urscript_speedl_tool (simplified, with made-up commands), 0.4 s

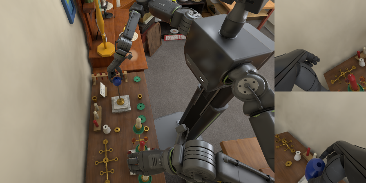R -122 670 559, 17 91 -37, -90 0 -43, 32, tips 12 7 105, 12 66 106, 5 37 53, -9 35 47, -18 35 43. L 24 531 117, -11 96 25, 99 8 13, 81, tips 13 10 103, 18 -89 104, 3 -90 105, -11 -90 102, -24 -88 86. Base. Camera 951, 0 81 58, 100 0 0

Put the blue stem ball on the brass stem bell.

right: speedl(in_tool([-0.077, 0.001, 0.173, 0.00, 0.00, 0.00]), a=5)
right: rq_move(202)
right: set_thumb([0.000, 0.000, 0.000])
right: set_index([0.000, 0.000, 0.000])
right: set_middle([0.000, 0.000, 0.000])
right: set_ring([0.000, 0.000, 0.000])
right: set_little([0.000, 0.000, 0.000])
left: speedl(in_tool([0.001, 0.001, 0.000, 0.00, 0.00, 0.00]), a=5)
left: rq_move(0)
left: set_thumb([0.000, 0.000, 0.000])
left: set_index([0.000, 0.000, 0.000])
left: set_middle([0.000, 0.000, 0.000])
left: set_ring([0.000, 0.000, 0.000])
left: set_little([0.000, 0.000, 0.000])
set_base([0.000, 0.000, 0.000])
